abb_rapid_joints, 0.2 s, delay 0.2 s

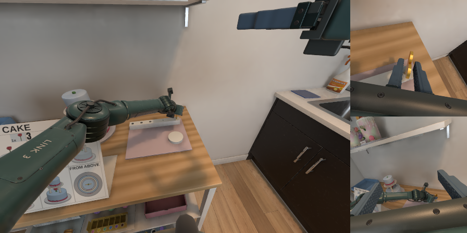R joints 71 55 -23 131 -104 59 33, 421 -130 521, 71 70 -7, 70 -71 -4, 110. L joints 85 5 -112 42 -111 29 45, 751 42 93, 73 -19 -66, -27 -96 -2, 20. Torso joints 444. Base. Camera 117 6 527, 80 6 -59, 7 -100 0
T_ROB_R: MoveAbsJ [71.5,55.3,-23.1,131.1,-103.9,58.8,32.6], vmax, fine, tool0;
T_ROB_R: g_MoveTo 110.0;
T_ROB_L: MoveAbsJ [84.7,4.6,-112.0,42.1,-111.2,29.1,44.6], vmax, fine, tool0;
T_ROB_L: g_MoveTo 20.0;
Set_torso [444.2];
Set_base [0.0,0.0,0.0];

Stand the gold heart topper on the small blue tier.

T_ROB_L: MoveAbsJ [83.3,2.9,-111.2,37.9,-108.9,28.2,40.9], vmax, fine, tool0;
Set_base [-0.1,-0.2,0.0];
